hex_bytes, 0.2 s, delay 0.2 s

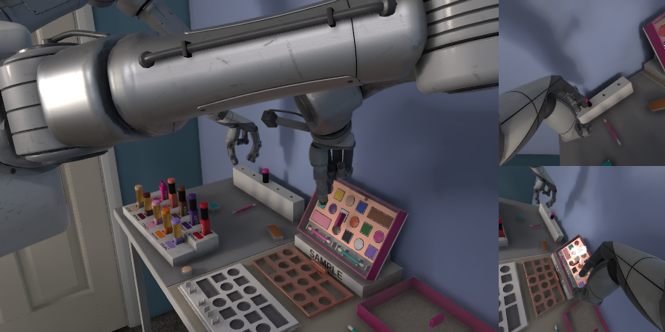R 128 364 725, 0 100 0, 37 0 93, 14, tips 15 30 134, 16 72 136, 7 47 80, -11 43 71. L -29 460 1132, 0 100 0, -84 0 -54, 33, tips 15 -26 134, 26 -75 136, 6 -75 135, -11 -44 71. Camera 614, -1 39 92, 100 3 0

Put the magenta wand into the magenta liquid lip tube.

7FD801802800800800DEF80080080080080080080080080080080080087F6C987F7FF80250BADD800800800800800800800800800800800800
